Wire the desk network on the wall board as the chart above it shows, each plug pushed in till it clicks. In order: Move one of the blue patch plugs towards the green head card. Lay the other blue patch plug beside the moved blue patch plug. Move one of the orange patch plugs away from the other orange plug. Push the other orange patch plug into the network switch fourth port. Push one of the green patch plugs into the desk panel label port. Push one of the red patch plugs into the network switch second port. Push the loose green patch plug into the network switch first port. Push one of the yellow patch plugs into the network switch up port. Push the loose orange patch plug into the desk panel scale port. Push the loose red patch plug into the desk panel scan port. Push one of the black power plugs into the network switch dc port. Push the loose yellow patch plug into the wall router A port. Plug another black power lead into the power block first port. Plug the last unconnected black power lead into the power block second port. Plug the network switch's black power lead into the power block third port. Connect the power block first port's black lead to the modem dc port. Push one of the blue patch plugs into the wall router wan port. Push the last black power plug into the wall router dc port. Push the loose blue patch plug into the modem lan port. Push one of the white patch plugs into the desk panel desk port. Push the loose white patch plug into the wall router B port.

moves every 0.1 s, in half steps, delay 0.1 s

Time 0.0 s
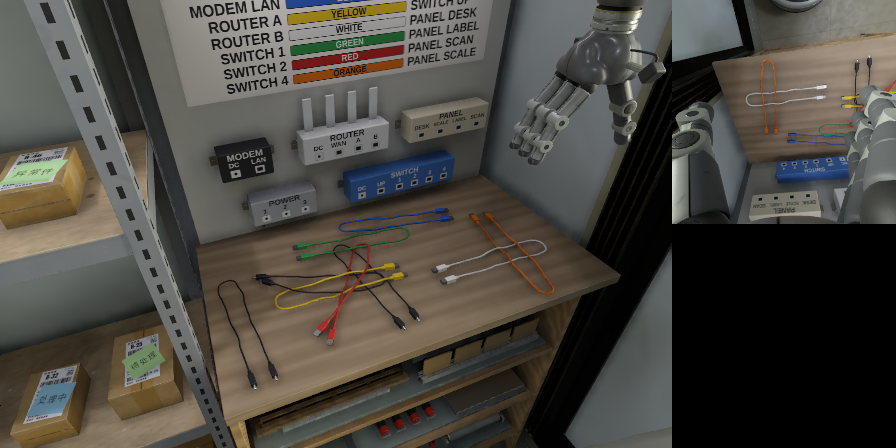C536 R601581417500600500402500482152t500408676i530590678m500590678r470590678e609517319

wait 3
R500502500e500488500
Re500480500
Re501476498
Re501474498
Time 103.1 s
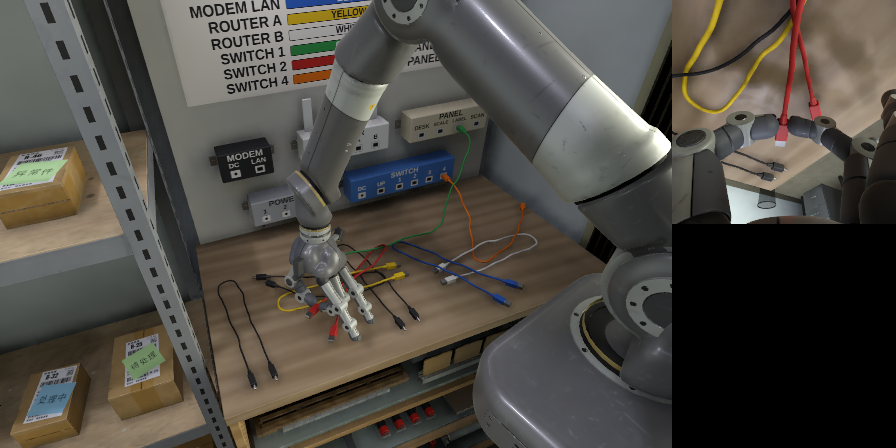C536 R484666403498599485583493445008t500483657i530608670m500514659r470609669e525516378

Ri500492505r500492505
Ri500495503r500492505
Rr500493503
R500502500
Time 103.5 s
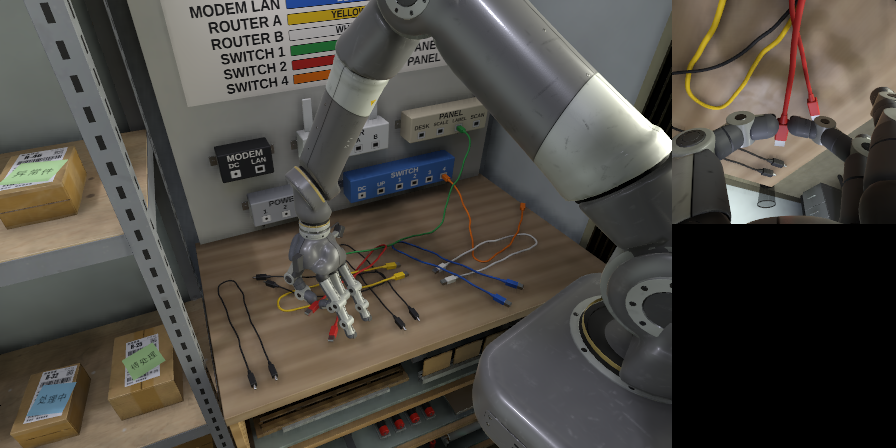C536 R484665403498599484584493445008t500482657i530600675m500514659r470600674e526514377

R500516500
R500532500i500500499r500498501
R500546500
R500550500i500499500
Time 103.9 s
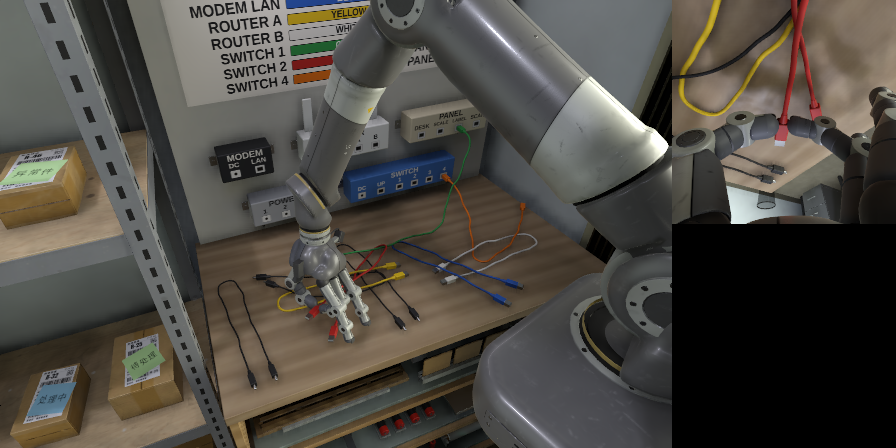C536 R484670403498599484584493446008t500482657i530599675m500514659r470596676e524517378

R500536500i500496501e491526516
R500518500t500511495i500496502m500482490e499512510
Rt500513493m500479487e500508506
R503508499t500515492m500476485
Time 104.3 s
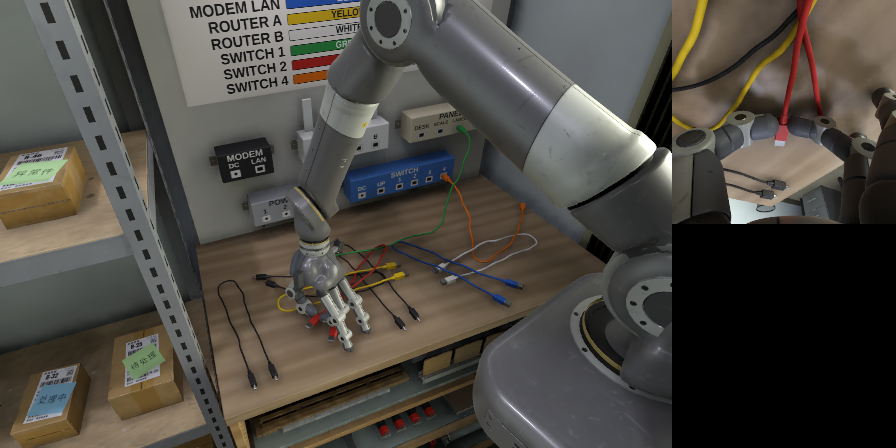C536 R484676403500599484583491445008t500482657i530601673m500514659r470595676e522522381

Rt500516490m500474482
Rt500518489m500471480
R500500500500500500500t500519488i500494503m500470478
Rt500520488m500469478
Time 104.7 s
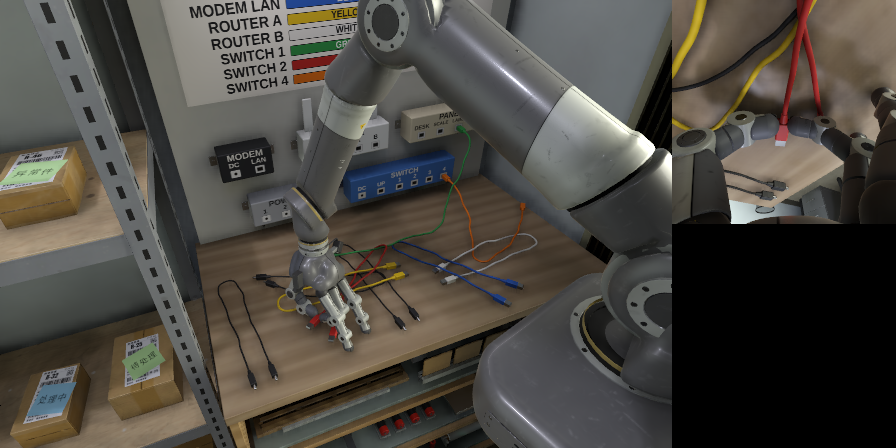C536 R484676403501599484583490446008t500483657i530600674m500514659r470595676e521523381

hold
hold
hold
hold
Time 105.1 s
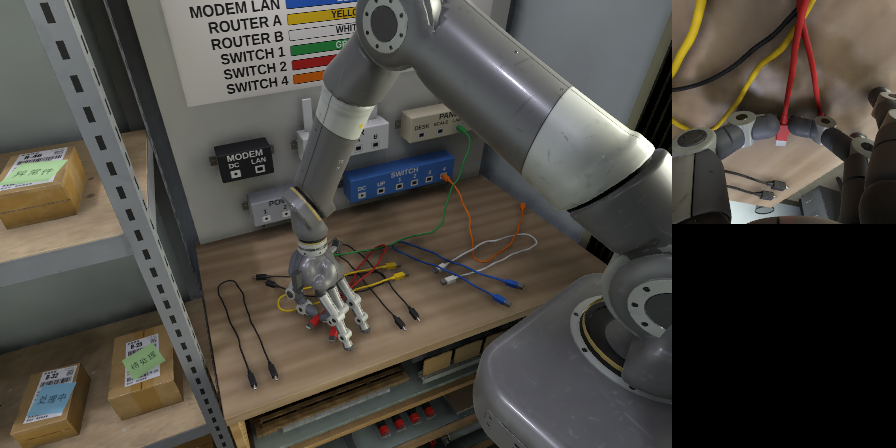C536 R484676403502599483583490446007t500483657i530598675m500514660r470595676e520523380

R500500500500500500500
hold
hold
hold
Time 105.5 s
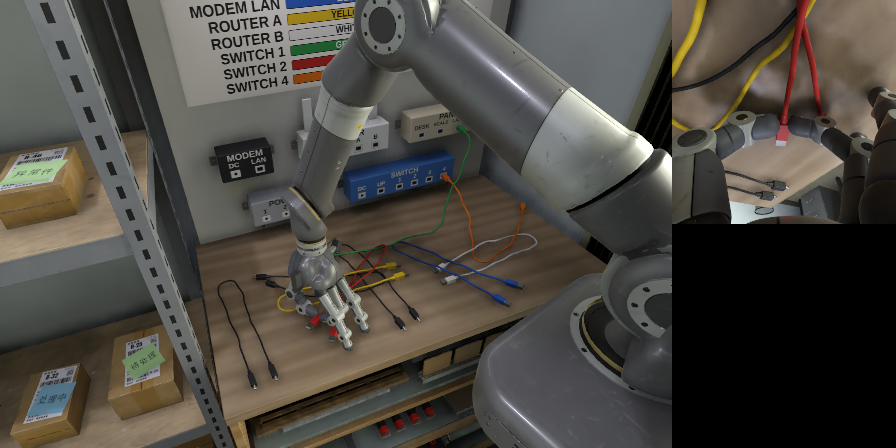C536 R484676403502599483583489446007t500483657i530597675m500514660r470595676e520523380

Rt500517490m500472481
R502504501501500504500t500507496i500499500m500487493
R502508501504500508500t500499500i500501500m500499500
R502508501t500498500i500499500m500501500
Rt500497500i500498501m500503500
